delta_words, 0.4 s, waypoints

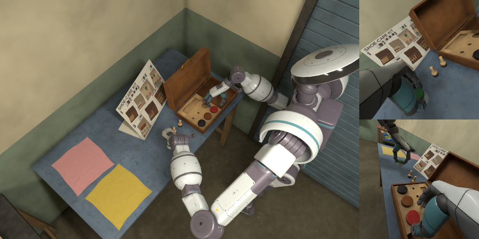R 226 1511 1036, 0 99 -15, -100 -1 -9, 58, tips 21 19 153, 30 96 155, 6 99 155. L -58 1528 767, -1 100 0, 58 1 -82, 33, tips 22 -30 153, 30 -83 155, 6 -84 155. Base. Camera 1608, 0 85 52, 100 0 0

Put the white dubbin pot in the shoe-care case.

R right 49 up 46 away 76 cw 24 close 2t500501500i500500500m499497499 L right 89 up 27 away 114 cw 4 close 15t500491499i500505499m500503499 B500500500
